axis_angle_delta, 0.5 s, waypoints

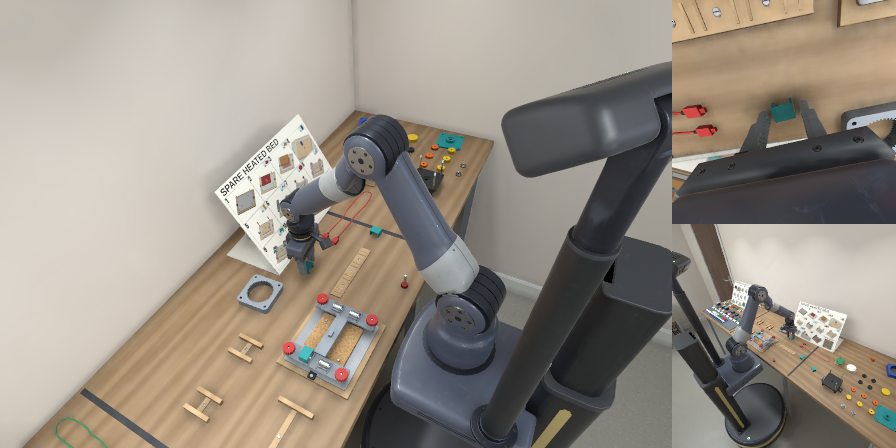R 516 -52 846, 1 0 -100, -14 99 0, 44. Base. Camera 13 554 1753, 39 -60 -70, -87 -49 -6

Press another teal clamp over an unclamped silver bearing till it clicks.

position: 0.0 0.0 -0.6; rotation: -0.03 -0.99 -0.10 0.1; gripper: 0.4
base: 0.0 0.0 0.0
